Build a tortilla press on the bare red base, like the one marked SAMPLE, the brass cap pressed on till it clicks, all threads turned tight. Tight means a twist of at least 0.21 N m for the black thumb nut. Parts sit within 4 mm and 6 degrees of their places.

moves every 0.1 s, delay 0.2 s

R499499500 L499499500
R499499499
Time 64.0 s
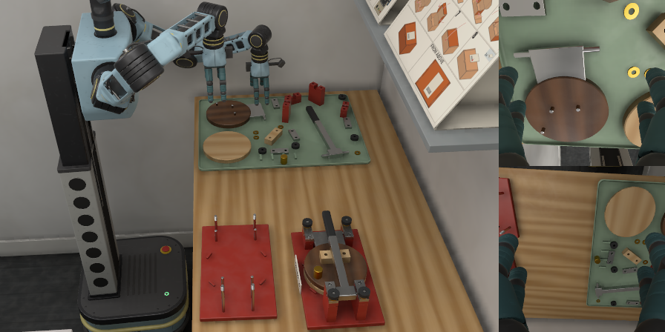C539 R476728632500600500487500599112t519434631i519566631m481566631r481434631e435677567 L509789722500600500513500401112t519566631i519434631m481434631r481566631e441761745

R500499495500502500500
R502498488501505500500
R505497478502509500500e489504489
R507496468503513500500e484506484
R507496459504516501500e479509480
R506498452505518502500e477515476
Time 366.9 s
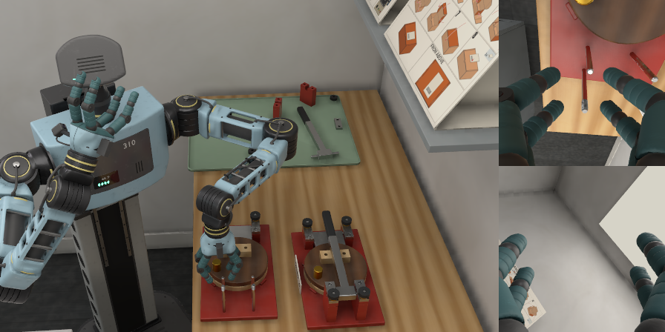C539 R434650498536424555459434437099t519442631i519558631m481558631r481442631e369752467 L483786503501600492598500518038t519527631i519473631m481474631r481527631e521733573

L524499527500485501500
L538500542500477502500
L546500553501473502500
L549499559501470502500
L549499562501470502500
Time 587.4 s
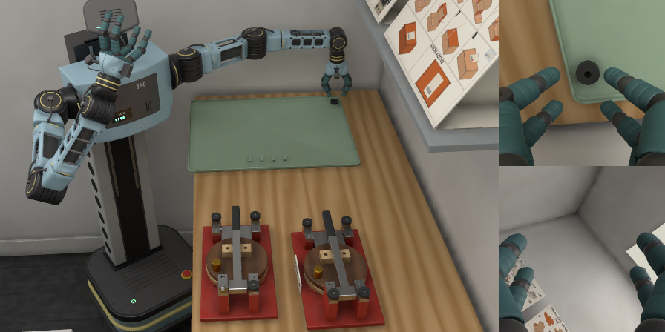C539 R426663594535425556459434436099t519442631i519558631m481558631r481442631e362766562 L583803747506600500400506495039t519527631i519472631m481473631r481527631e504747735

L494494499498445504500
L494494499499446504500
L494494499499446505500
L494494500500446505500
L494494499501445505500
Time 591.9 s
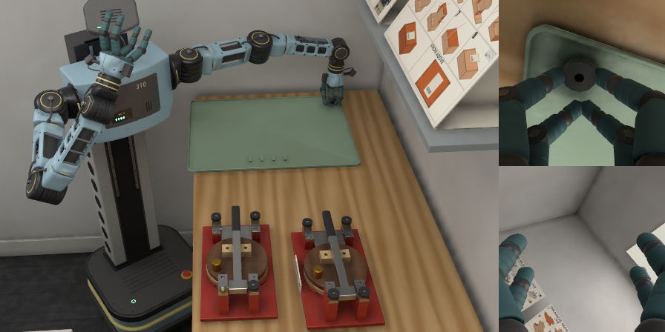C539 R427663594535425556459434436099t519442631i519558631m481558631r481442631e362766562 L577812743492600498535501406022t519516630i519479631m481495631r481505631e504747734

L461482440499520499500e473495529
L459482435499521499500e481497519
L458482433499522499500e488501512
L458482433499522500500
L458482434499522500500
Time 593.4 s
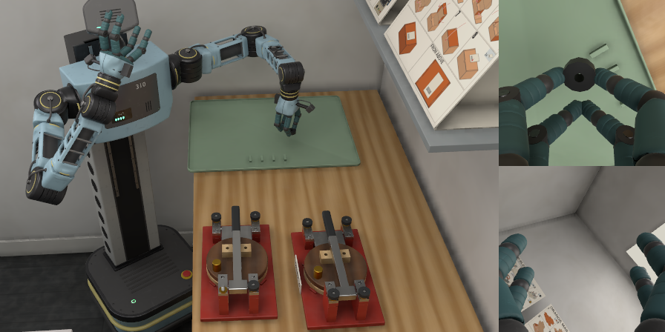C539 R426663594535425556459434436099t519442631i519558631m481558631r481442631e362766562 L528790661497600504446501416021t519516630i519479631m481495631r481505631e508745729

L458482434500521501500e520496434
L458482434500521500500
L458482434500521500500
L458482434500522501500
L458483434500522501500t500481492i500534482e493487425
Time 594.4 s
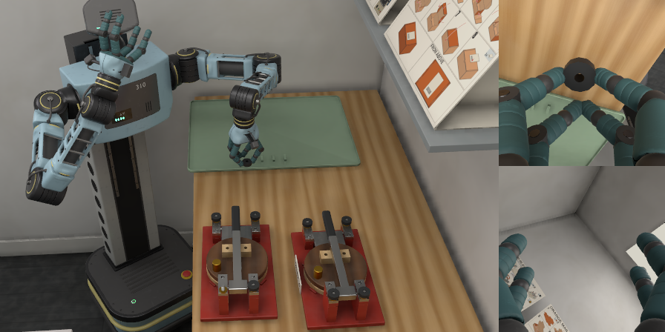C539 R426663594535424556459434436099t519442631i519558631m481558631r481442631e362765562 L493775602499600508405501468021t519517630i519479631m481495631r481505631e510735667

L468494449499517500500
L477505465499512500500
L489508481
L496505493
hold
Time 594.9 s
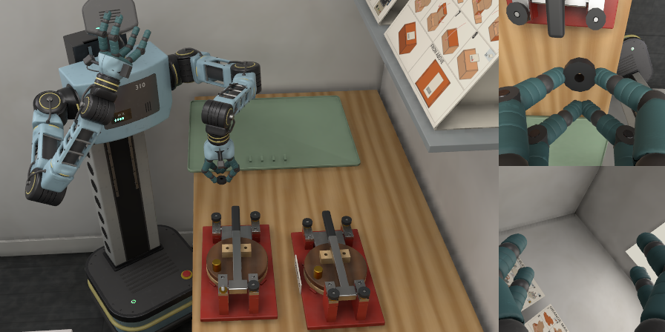C539 R426663594535424555459435436099t519442631i519558631m481558631r481442631e362765562 L479772579500600509400501492021t519517630i519479631m481495631r481505631e495732647

hold
hold
hold
hold
L501500502
hold
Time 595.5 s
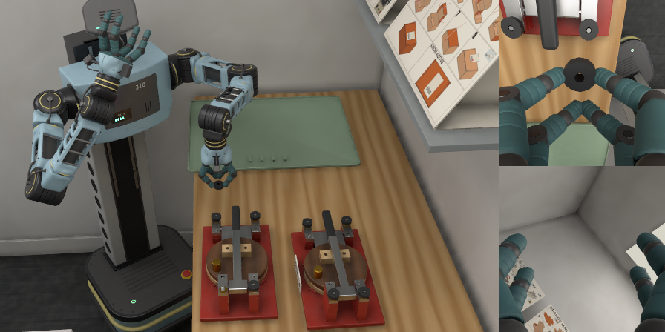C539 R426663594535424556459434436099t519442631i519558631m481558631r481442631e362765562 L478773578500600508400500493021t519517630i519479631m481495631r481505631e495733647

hold
hold
hold
B504498500
B512493500
B520489499
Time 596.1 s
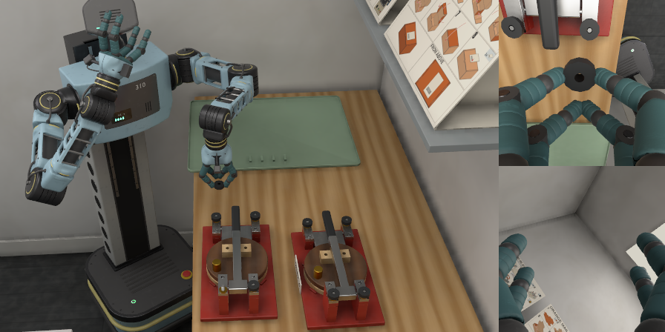C539 R426663594535425556459434436099t519442631i519558631m481558631r481442631e362765561 L479773578500600508400500493021t519517630i519479631m481495631r481505631e495733646

B528485499
B535481498
B541477498
L499499501 B545475498
B548473499
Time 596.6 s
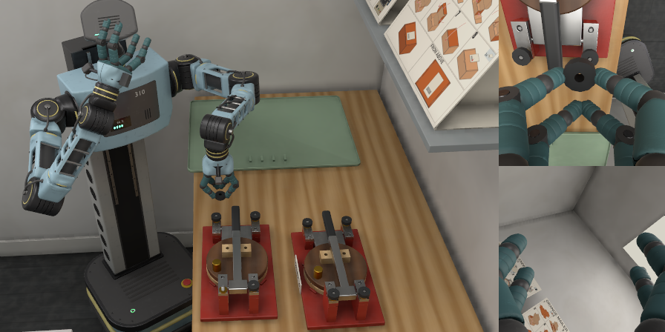C539 R428663578535425555459434436099t519442631i519558631m481558631r481442631e363766543 L480773561500600508400500494021t519517630i519479631m481495631r481505631e497733627

B550472498
B551472498
B551472498
B549473498
B545475498
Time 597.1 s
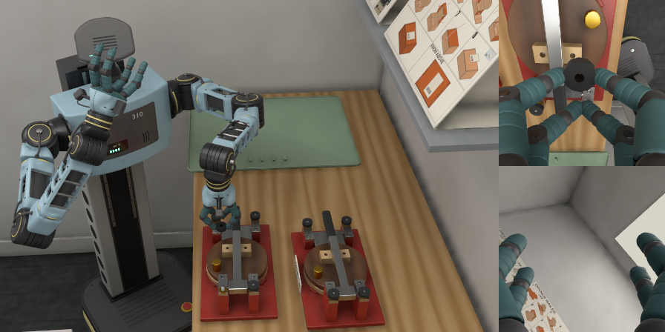C539 R430663546535424555459434437099t519442631i519558631m481558631r481442631e366765511 L483773529500600508400500495021t519517630i519479631m481495631r481505631e500733595

B540478498
Lt500482492i500534481 B534481499
B528485499
B521489499
B513493499
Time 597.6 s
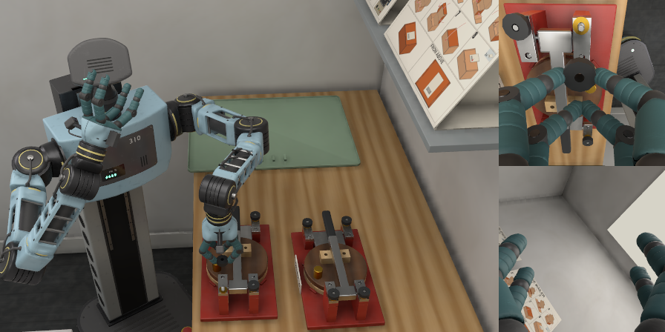C539 R432663520536424555458435437099t519442631i519558631m481558631r481442631e367765488 L484773503500600508400500495021t519517630i519480631m481495631r481505631e503733571

hold
hold
hold
hold
hold
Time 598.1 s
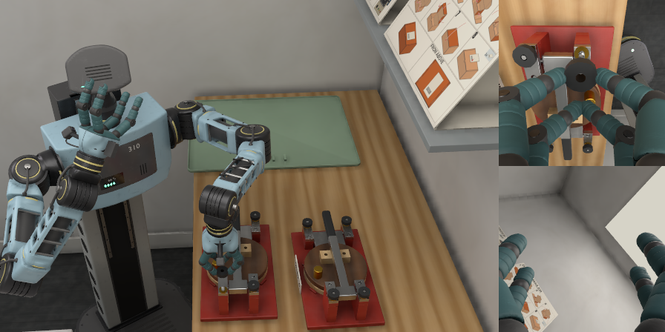C539 R432662516536425555458434437099t519442631i519558631m481558631r481442631e367765484 L485773498500600508400500495021t519517630i519480630m481495631r481505631e503733567

hold
hold
hold
hold
hold
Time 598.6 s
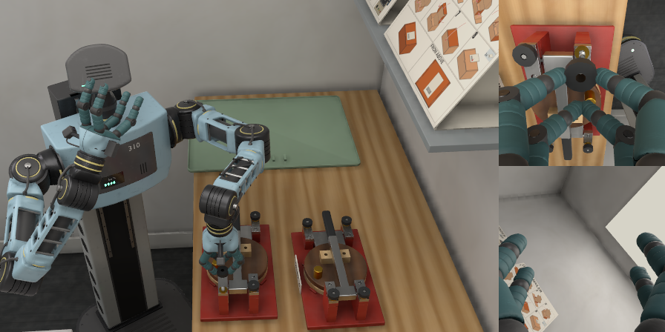C539 R432663515536424555458434437099t519442631i519558631m481558631r481442631e367765484 L485773498500600508400500495021t519517630i519480630m481495631r481505631e503733567

hold
L499507504499500500500
L499515507
L499521507
L499523504
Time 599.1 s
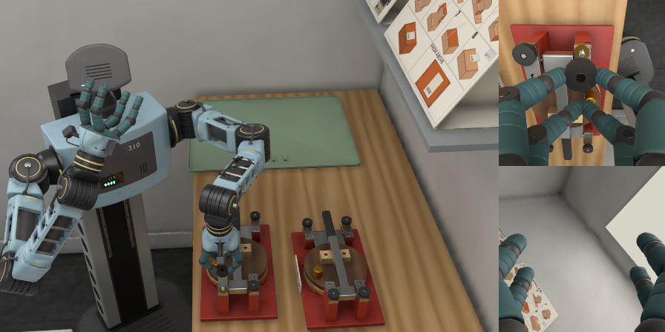C539 R432663515536424555458434437099t519442631i519558631m481558631r481442631e367765484 L485774498500600508400500495021t519517630i519480630m481495631r481505631e504734568

L499517502
hold
hold
hold
hold
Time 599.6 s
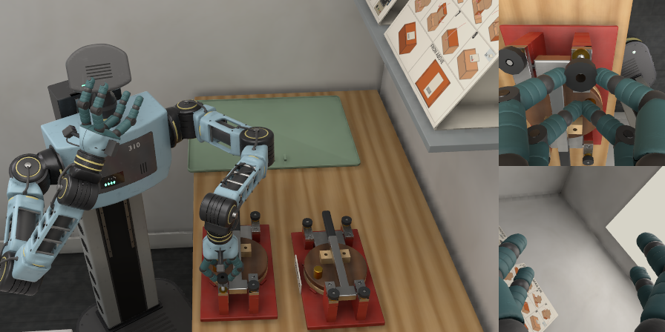C539 R432663515536425555458434437099t519442631i519558631m481558631r481442631e367765484 L484782499500600507400500495021t519517630i519480630m481495631r481505631e506737569

L500506501
L501512501499500500500
L501514502
L500511502
L500509502
L500508501
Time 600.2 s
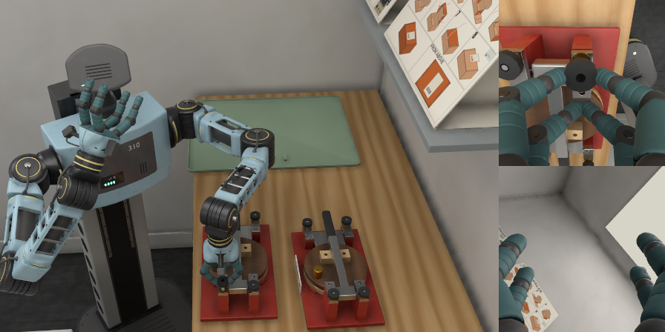C539 R432663515536425555458434437099t519442631i519558631m481558631r481442631e367765484 L485785499500600506400500495021t519517630i519480630m481495631r481505631e506739569

L500505501
hold
L500500501
hold
hold
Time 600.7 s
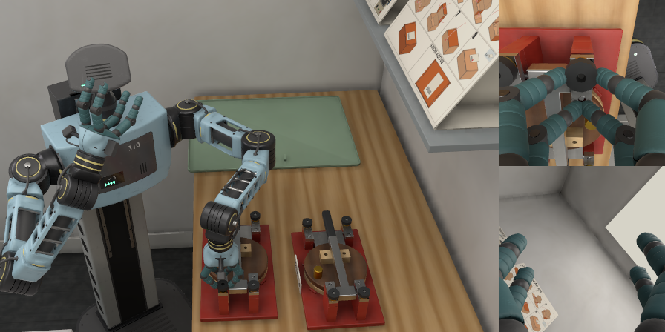C539 R432663515536425555458434437099t519442631i519558631m481558631r481442631e367765484 L485788499500600506400500495021t519518630i519480630m481495631r481505631e507740569

L504500501501524500500t500479492i500533482m500532478r500468477
L507500500502549500500e497497498
L510500498502566500500
L510500496501571500500
L508500494500573500500
L507500493500573500500e499499499
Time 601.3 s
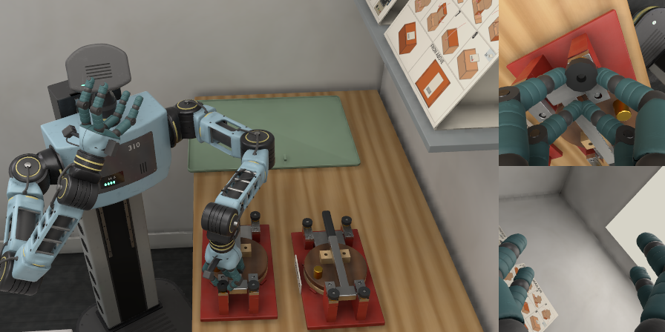C539 R432663515536425555458434437099t519442631i519558631m481558631r481442631e367765484 L488788499504600507419500559021t519518631i519481630m481495631r481505631e506740569

L504500491500573500500e498498498
L502500491500573499500e499500499
L499500490499573500500e499502498
L497500491499573500500e500502500
L495500492500573500500e499503499
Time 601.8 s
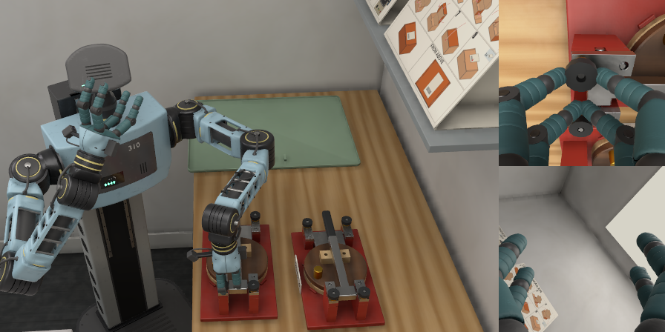C539 R432663515536424555458434437099t519442631i519558631m481558631r481442631e367765484 L490788494508600499517500598021t519518631i519480630m481495631r481505631e506740569

L493500493500573500500e498504497
L491500495500573500500e498502497
L490500497499573500500
L489500499499573500500
L489500501499573500500
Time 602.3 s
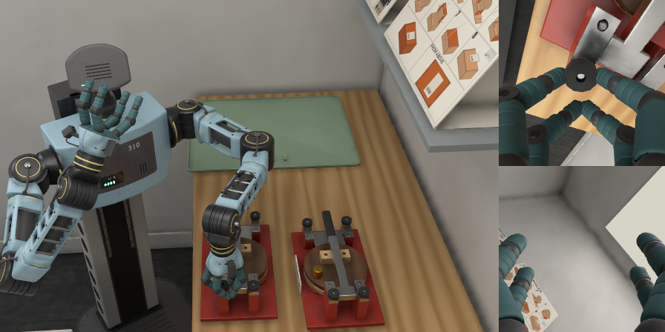C539 R432663515536424555458434437099t519442631i519558631m481558631r481442631e367765484 L487788490502600493596500528021t519518631i519480630m481495631r481505631e506741568

L489500504500573500500e498502498
L490500506500573500500t500484494i500527488m500525484r500474484
L492500508500573500500t500494498i500510497m500509496r500491496
L493500510500573500500t500501500i500499500m500499500r500501500
L495500512500573500500t500503500i500497500m500497500r500503500e499502498
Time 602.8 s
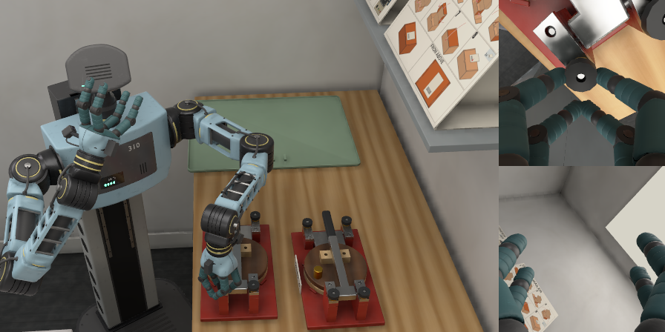C539 R432663515536425555458434437099t519442631i519558631m481558631r481442631e367765484 L482788491494600495568500426022t519518631i519480630m481495631r481505631e505742568

L497500511500565501500t500505500i500496500m500495500r500505500e500500501
L499499506500524501500t500512500i500488500m500480499r500519499
L501498499500477500500t500513500i500488501
L503498494500444500500t500505500i500494500
L504499492500431500500t500497500i500502500m500494500r500507500
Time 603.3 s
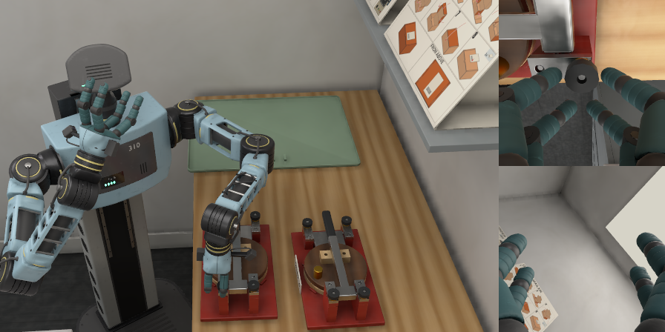C539 R432663515536425555458434437099t519442631i519558631m481558631r481442631e367765484 L481788494492600499514500401044t519530631i519470631m481480631r481520631e506743568

L507500494500428499500i500506500r500503500e500496501
L508500497501427498500e499494500
L509499501502427498500e499493500
L508500505503428499500t500494500i500505500m500506500r500494500
L506500507504428500500t500496500i500503500m500502500r500497500
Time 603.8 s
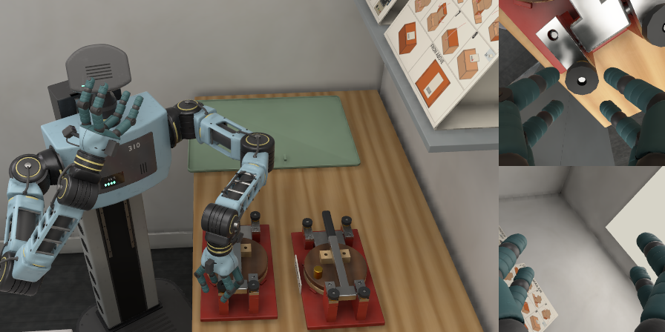C539 R432663515536425555458434437099t519442631i519558631m481558631r481442631e367765484 L484788491498600494594500465038t519527631i519473631m481473631r481527631e506741568

L504500509504428501500t500493498i500511497m500511497r500489497
L501499508503427501500t500496500i500504500m500505500r500496500e499498499
L499499507503427502500t500496500i500504500r500496500e499498499
L498499505502428501500t500497501i500502501m500502501r500498501e499499500
L499499503501428501500t500497501i500503501r500497501e499500499
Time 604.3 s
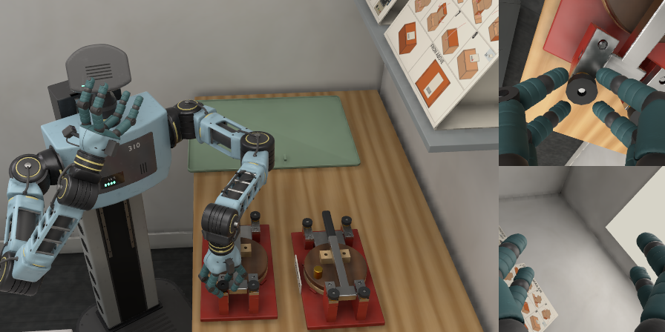C539 R432663515536424555458434437099t519442631i519558631m481558631r481442631e367765484 L485788494500600499573500568023t519519631i519480630m481481631r481519630e506740568

L499500501500428500500t500495499i500508498m500509498r500492498
L500500501499427500500t500487495i500520492m500521492r500480492
L500500501499427500500t500500501i500500501m500500501r500501500e500498500
L500499501500428500500t500504501
L500499502500428500500t500507502i500491503m500490503r500510503
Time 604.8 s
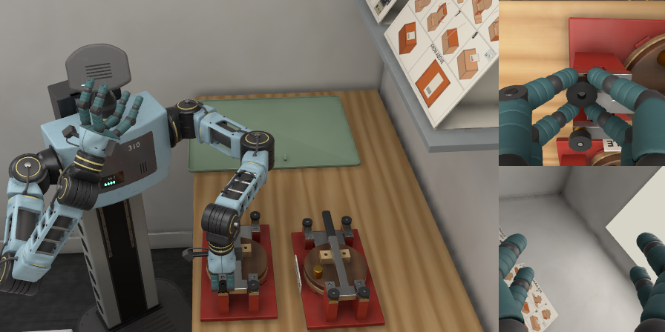C539 R432663515536424555458434437099t519442631i519558631m481558631r481442631e367765484 L485788495500600500471500596004t519511629i519491628m481492628r481508628e506740568

L499500502500428500500t500503501i500493502r500507503e499497500
L500500502500427500500i500498500m500498500r500503501
L500499501500427500500r500499500
L500499501500427500500t500499500i500501500
L499499501500428500500t500494500i500505500m500505500r500494500e499498500
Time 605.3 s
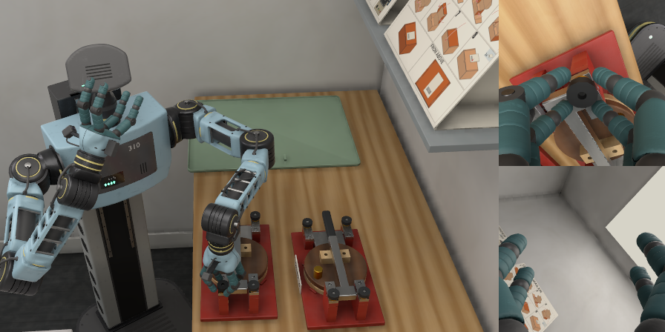C539 R432663515536425555458434437099t519442631i519558631m481558631r481442631e367765484 L485788495500600500402500517018t519517632i519483631m481483631r481518631e506739569

L499499501500428499500
L500499501500432499500i500505500m500505500r500495500
L500500501500452499500t500495498i500507498m500507498r500493498
L500500501499475500500t500499500i500502500m500502500r500498500
hold
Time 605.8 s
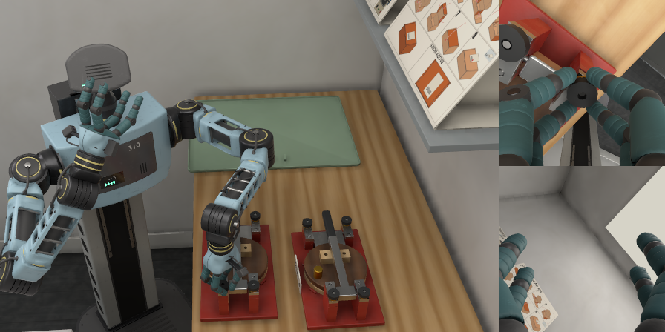C539 R432663515536425555458434437099t519442631i519558631m481558631r481442631e367765484 L485788495500600500433500425007t519511631i519489631m481488631r481511631e506738568

hold
L500500502500500500500
L500500501500504500500t500499499
L500500501500525500500m500502499e499500499
L500500501500548500500r500500499
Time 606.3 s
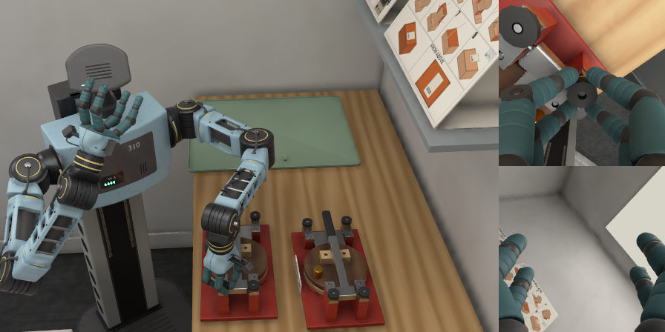C539 R432663515536425555458434437099t519442631i519558631m481558631r481442631e367765484 L485788495500600500438500421006t519511632i519489631m481488631r481511631e506739569

L500499502500564500500m500502499
L500499502500570500500e499502498
L500499501500572500500r500498499
L500500501500573500500
L499500501500573500500m500500501r500499500e499500500
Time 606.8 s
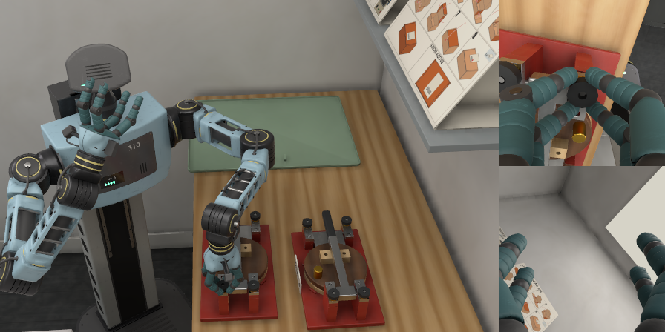C539 R432663515536425555458434437099t519442631i519558631m481558631r481442631e367765484 L485788495500600500400500498006t519510631i519489631m481490630r481512631e506739569

L499500502500572500500t499500500m500499501
L500499502500572500500
L500500501500572500500
L500500501500572500500t500501500e499502499
L500500502500572500500m500499500
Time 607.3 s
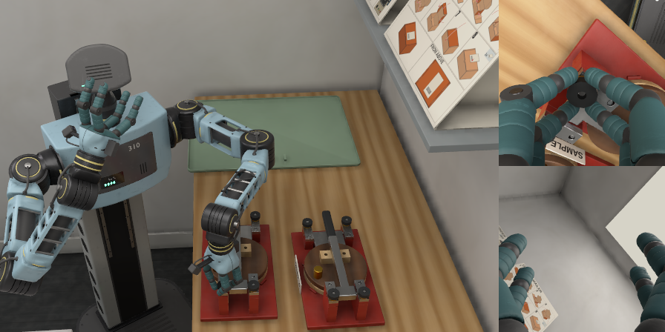C539 R432663515536424555458434437099t519442631i519558631m481558631r481442631e367765484 L485788495500600500454500589005t518510631i519489631m481490631r481511631e506740568

L500500502500573500500t500501501
L500500502500573500500e499502498
L500500501500572500500
L500500501500572500500
L500500501500572500500t499501500e498500498
